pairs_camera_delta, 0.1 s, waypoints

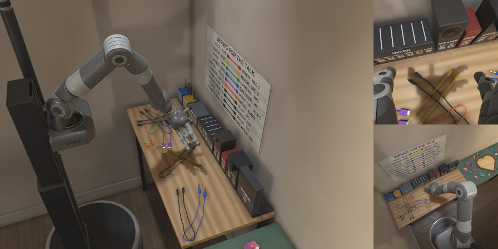R 27 40 1817, 59 58 56, 9 64 -77, 152, tips 0 -91 176, 30 122 159, 0 88 179, -30 122 159. Base. Camera 1382, -1 -77 -64

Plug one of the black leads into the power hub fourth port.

position x=-6 y=+5 z=+10 rotation rx=-0.5 ry=-2.4 rz=-3.3 grip=-18 thumb thumb_x=+0 thumb_y=+11 thumb_z=+0 index index_x=+0 index_y=+2 index_z=-2 middle middle_x=+0 middle_y=-11 middle_z=+0 ring ring_x=+0 ring_y=+2 ring_z=-2 | base forward=+0 left=+0 turn_left=+0.1
